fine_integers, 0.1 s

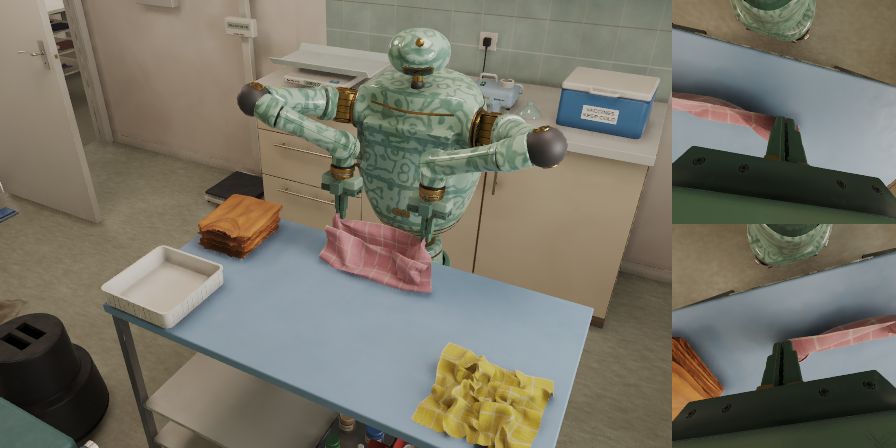R 326 -118 125, 11 1 -99, 0 100 1, 2. L 324 148 125, 11 -1 -99, -1 100 -1, 2. Base. Camera 1613 611 1001, -74 -43 -52, -49 87 -2
32598,-11766,12541,-51,30330,125,242,32425,14801,12536,-130,30310,-86,206,0,0,0

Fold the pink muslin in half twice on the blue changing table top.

33057,-11822,15394,-65,29899,29,313,33072,14779,15344,-138,29952,1,296,-2,-16,0
